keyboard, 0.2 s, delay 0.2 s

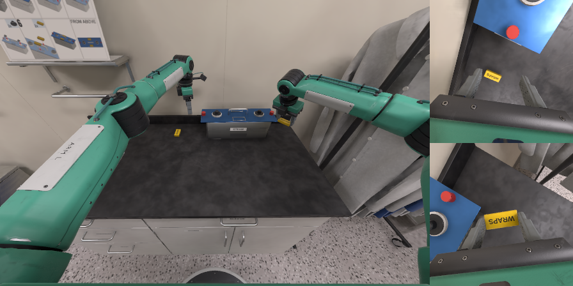R 335 372 585, 30 92 26, 66 0 -75, 59. L -138 365 691, 0 100 2, 25 2 -97, 69. Base. Head 0 41. Camera 535, 0 66 75, 100 0 0

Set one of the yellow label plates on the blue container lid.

R> a23 r11 w18 q7 x3 L> a15 f8 k1 e3 j3 z6
